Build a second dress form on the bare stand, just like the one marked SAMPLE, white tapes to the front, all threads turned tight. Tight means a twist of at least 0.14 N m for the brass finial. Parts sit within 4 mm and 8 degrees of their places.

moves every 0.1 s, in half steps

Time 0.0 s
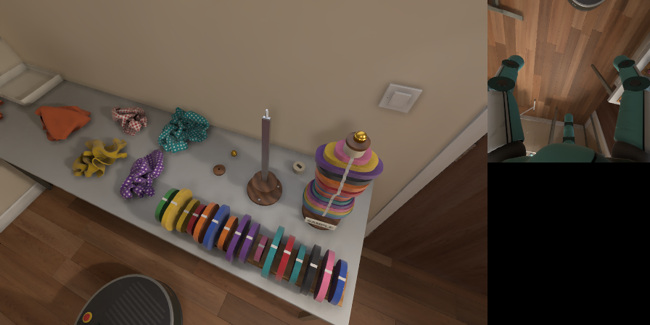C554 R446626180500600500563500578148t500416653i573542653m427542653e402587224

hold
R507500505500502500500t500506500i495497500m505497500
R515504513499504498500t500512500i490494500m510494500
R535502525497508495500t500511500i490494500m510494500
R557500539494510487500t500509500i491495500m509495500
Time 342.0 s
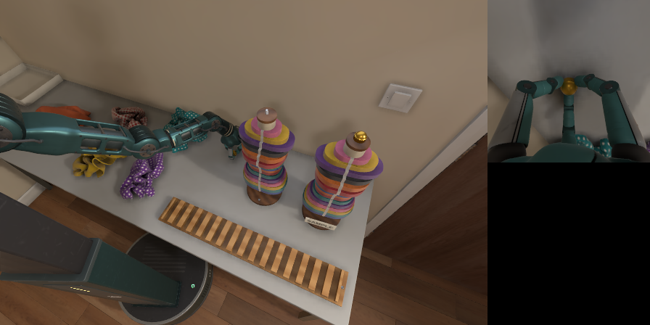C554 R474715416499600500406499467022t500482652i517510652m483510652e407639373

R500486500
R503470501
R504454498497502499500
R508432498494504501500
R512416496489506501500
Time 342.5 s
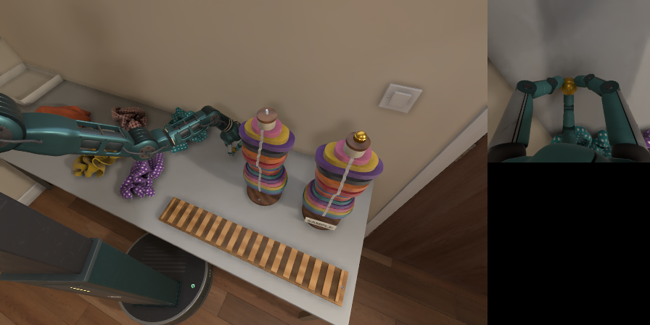C554 R475706416499600498405498468021t500482652i517510652m483510652e406640372

R520402495485508501500
R522396491483510502500
R523390493481510503500
R523392493481510503500
R527392491483510502500
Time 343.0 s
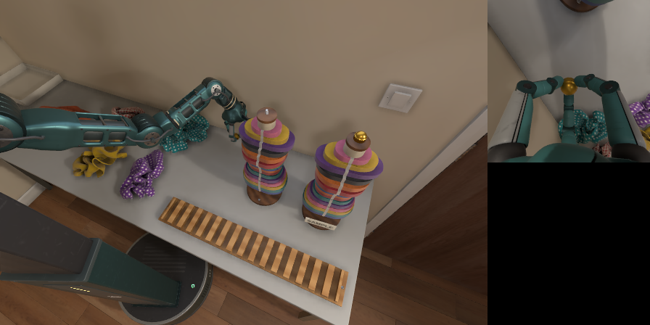C554 R480680413497599484403494477021t500482652i517510652m483510652e412630379

R529392486487512500500
R532396480493514499500
R537400475498514496500
R542402468505514496500
R542402464508516494500
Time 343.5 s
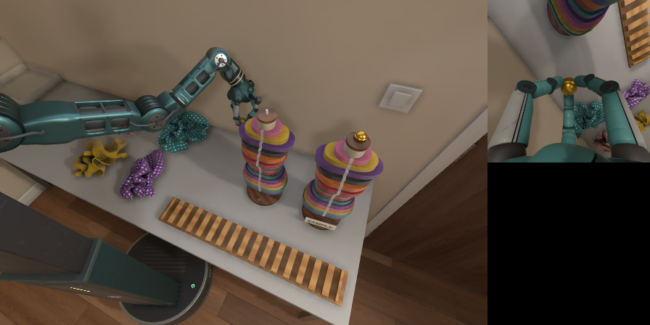C554 R489654408497598480401495488021t500482652i517510652m483510652e422616381

R540404458512516492500
R538404455512516492500
R534404452512516492500
R530402452511514490500
R526404449511514490500
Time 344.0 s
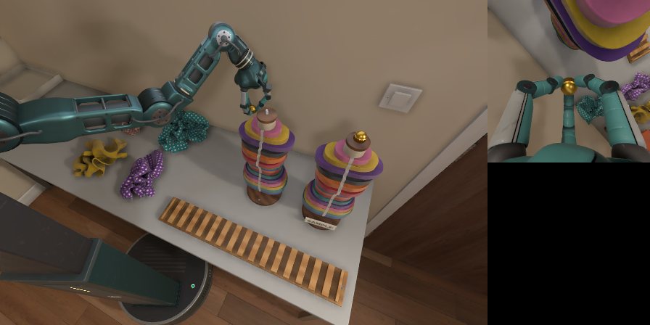C554 R498629397502600490400503502021t500482652i517510652m483510652e430607376

R523406446509514491500
R518404442509516491500
R514406442509514491500
R514416437509512496500
R514432433507510501500
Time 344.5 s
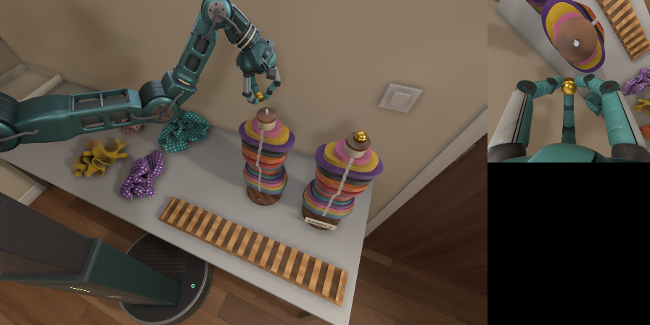C554 R503606382509600498402509515021t500482652i517510652m483510652e437596368

R516456432504508509500
R518478438502504513500
R516496452500502513500
R514502469499500512500
R506504486499500507500
